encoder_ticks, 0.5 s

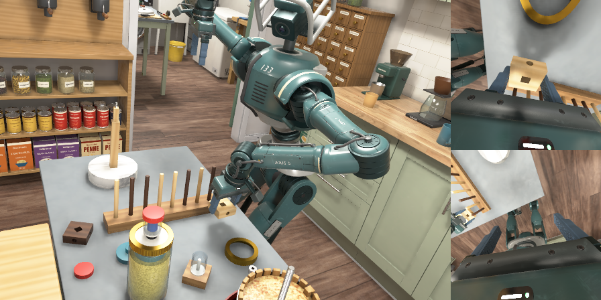R joints 124 31 -81 109 -53 104 -94, 315 -83 1211, 0 0 -100, 0 -100 0, 110. L joints 60 92 -85 133 82 -59 -34, 288 309 873, 6 -24 -97, 96 27 0, 59. Torso joints 403. Base. Camera 637 1122 1518, -33 -82 -46, -94 29 16
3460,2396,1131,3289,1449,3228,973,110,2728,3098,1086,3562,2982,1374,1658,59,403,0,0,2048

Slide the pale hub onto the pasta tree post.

3460,2397,1131,3291,1449,3228,973,110,2922,2957,1139,3425,3125,1167,1633,49,404,0,0,2048
